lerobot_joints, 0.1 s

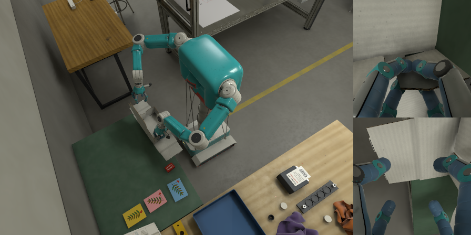R joints 67 58 -69 112 72 -73 26, 470 -205 110, 23 12 -97, 71 66 25, 70, tips 0 -42 123, 41 0 123, 0 41 123, -42 0 123. L joints 67 37 -77 101 51 -79 -49, 488 120 40, 36 3 -93, 60 76 25, 5, tips 0 8 123, 7 0 123, 0 -10 124, -8 0 122. Torso joints 472. Base. Camera 593 815 1396, -18 -48 -86, -87 49 -9
{"right_j1.pos": 67.3, "right_j2.pos": 58.2, "right_j3.pos": -69.4, "right_j4.pos": 111.5, "right_j5.pos": 72.0, "right_j6.pos": -73.3, "right_j7.pos": 25.7, "right_grip.pos": 55, "right_thumb_x.pos": 0.0, "right_thumb_y.pos": -41.7, "right_thumb_z.pos": 123.2, "right_index_x.pos": 41.5, "right_index_y.pos": 0.0, "right_index_z.pos": 123.3, "right_middle_x.pos": 0.0, "right_middle_y.pos": 41.3, "right_middle_z.pos": 123.1, "right_ring_x.pos": -41.5, "right_ring_y.pos": 0.0, "right_ring_z.pos": 123.3, "left_j1.pos": 67.4, "left_j2.pos": 36.6, "left_j3.pos": -77.4, "left_j4.pos": 100.8, "left_j5.pos": 51.4, "left_j6.pos": -78.9, "left_j7.pos": -48.8, "left_grip.pos": 4, "left_thumb_x.pos": 0.0, "left_thumb_y.pos": 8.3, "left_thumb_z.pos": 122.6, "left_index_x.pos": 7.4, "left_index_y.pos": 0.0, "left_index_z.pos": 123.3, "left_middle_x.pos": 0.0, "left_middle_y.pos": -9.6, "left_middle_z.pos": 123.6, "left_ring_x.pos": -8.3, "left_ring_y.pos": 0.0, "left_ring_z.pos": 122.1, "t1.pos": 471.6, "forward.pos": 0.0, "left.pos": 0.0, "turn_left.pos": 0.0}

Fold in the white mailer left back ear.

{"right_j1.pos": 61.4, "right_j2.pos": 66.5, "right_j3.pos": -70.2, "right_j4.pos": 117.0, "right_j5.pos": 65.1, "right_j6.pos": -64.9, "right_j7.pos": 18.5, "right_grip.pos": 55, "right_thumb_x.pos": 0.0, "right_thumb_y.pos": -41.6, "right_thumb_z.pos": 123.5, "right_index_x.pos": 41.8, "right_index_y.pos": 0.0, "right_index_z.pos": 123.3, "right_middle_x.pos": 0.0, "right_middle_y.pos": 41.7, "right_middle_z.pos": 123.2, "right_ring_x.pos": -41.9, "right_ring_y.pos": 0.0, "right_ring_z.pos": 123.4, "left_j1.pos": 67.0, "left_j2.pos": 36.2, "left_j3.pos": -77.8, "left_j4.pos": 100.4, "left_j5.pos": 51.4, "left_j6.pos": -78.6, "left_j7.pos": -48.9, "left_grip.pos": 0, "left_thumb_x.pos": 0.0, "left_thumb_y.pos": 4.1, "left_thumb_z.pos": 120.5, "left_index_x.pos": 1.9, "left_index_y.pos": 0.0, "left_index_z.pos": 120.3, "left_middle_x.pos": 0.0, "left_middle_y.pos": -4.1, "left_middle_z.pos": 120.6, "left_ring_x.pos": -3.5, "left_ring_y.pos": 0.0, "left_ring_z.pos": 119.9, "t1.pos": 470.7, "forward.pos": 0.1, "left.pos": 0.0, "turn_left.pos": 0.0}
